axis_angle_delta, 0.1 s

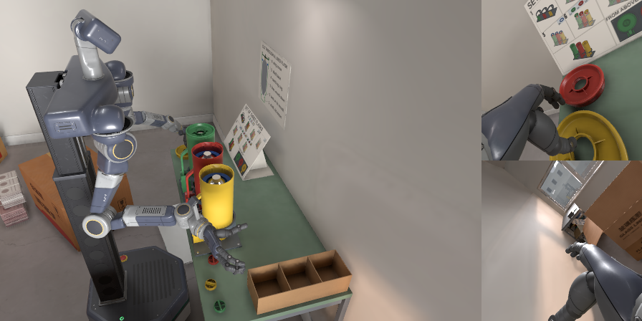R 422 -512 1000, 95 -32 -1, -32 -94 -6, 96, tips 16 -26 115, 21 120 115, 4 120 116, -12 121 113, -28 116 94. L 410 615 681, 15 5 -99, -93 -34 -16, 63, tips 15 -8 124, 23 -86 125, 6 -87 125, -10 -40 66, -22 -39 59. Base. Camera 218 -1157 1779, 23 79 -57, 96 -26 2

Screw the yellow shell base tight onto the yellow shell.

right position: 0.0 0.0 0.0; thumb: 0.0 0.0 0.0; index: 0.0 0.0 0.0; little: 0.0 0.1 -0.1
left position: 0.0 0.0 -0.4; rotation: 0.58 0.81 0.03 0.3; thumb: 0.0 0.0 0.0; middle: 0.0 -0.1 0.0; ring: 0.0 0.0 0.0; little: 0.0 0.0 0.0
base: 0.0 0.0 0.0
